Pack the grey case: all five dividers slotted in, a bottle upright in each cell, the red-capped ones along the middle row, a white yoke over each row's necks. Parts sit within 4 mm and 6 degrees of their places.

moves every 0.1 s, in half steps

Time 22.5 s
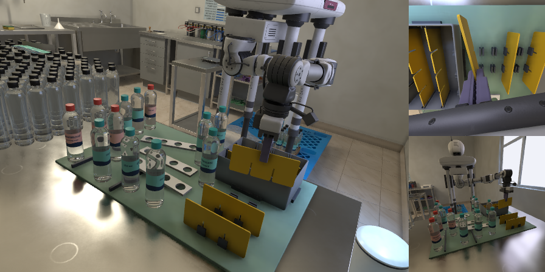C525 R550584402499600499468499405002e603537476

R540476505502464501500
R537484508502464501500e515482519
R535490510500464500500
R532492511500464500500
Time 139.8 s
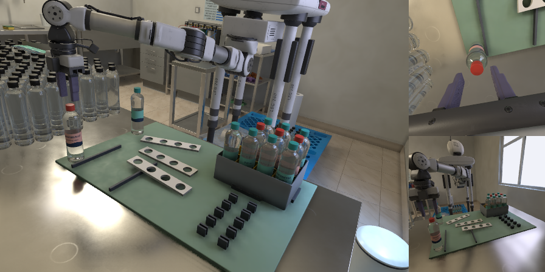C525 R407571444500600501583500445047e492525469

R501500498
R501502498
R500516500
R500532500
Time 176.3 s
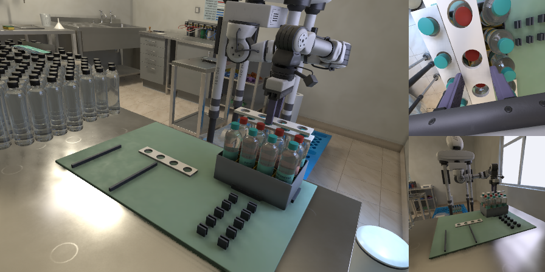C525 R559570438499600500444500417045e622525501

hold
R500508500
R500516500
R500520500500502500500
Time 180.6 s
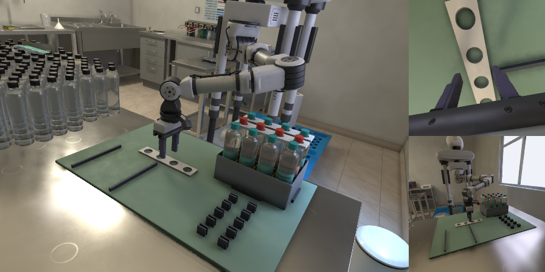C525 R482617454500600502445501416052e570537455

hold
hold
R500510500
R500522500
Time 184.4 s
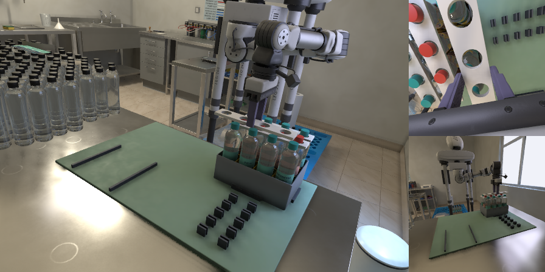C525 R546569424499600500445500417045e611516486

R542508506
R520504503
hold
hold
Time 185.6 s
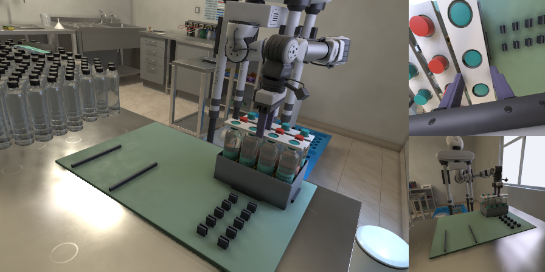C525 R551577425500600502445502417045e615520489

R500520500508500494500
R500516500510500494500
R500512500510500494514
R500506500505500495507
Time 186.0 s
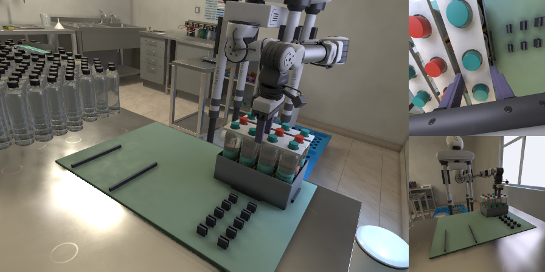C525 R551580425504600509445510417047e612520485

hold
hold
hold
hold
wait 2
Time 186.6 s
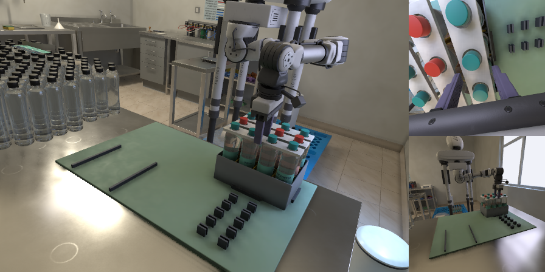C525 R551580425505599509445510417052e611520484

R500488500
R500474500
R500452500
R502434501500500500540e495464505
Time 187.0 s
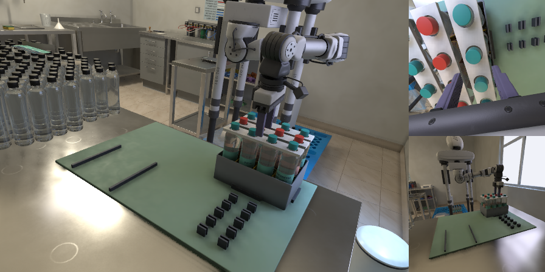C525 R551572425505600509445510417052e611518485

R500424506500500500540e495456509
R500422516500500500540e498458514
R497428534500500500540e503464519
R495438548500500500540e509468527
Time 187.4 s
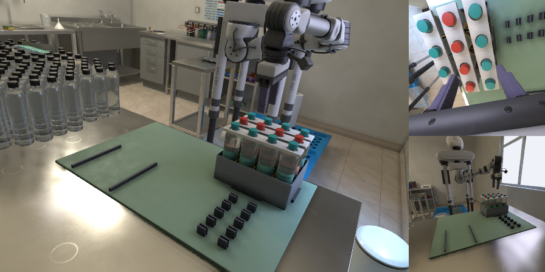C525 R551556431505600508445510417073e611509488

R496450557500500500540e514472533
R496460559502500501530e514476533
R496472545e510486524
R498484529
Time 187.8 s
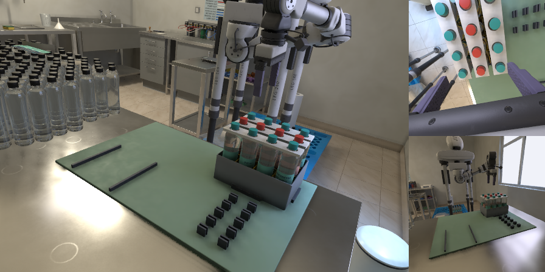C525 R550548441505600508445510417109e614504495

R498494514
hold
R500500500
hold
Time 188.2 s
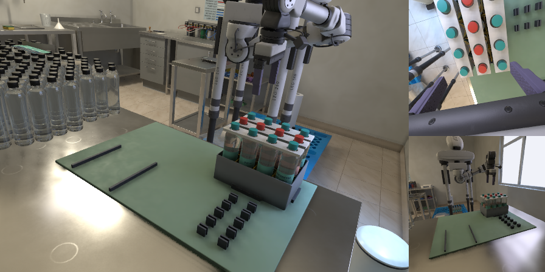C525 R550548443505599509445510417110e614503496

R500500500
hold
hold
hold
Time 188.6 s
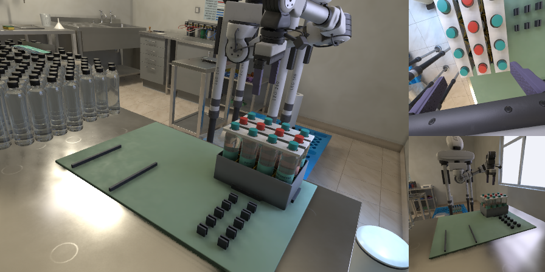C525 R550548443505599509445510417110e614503496

done
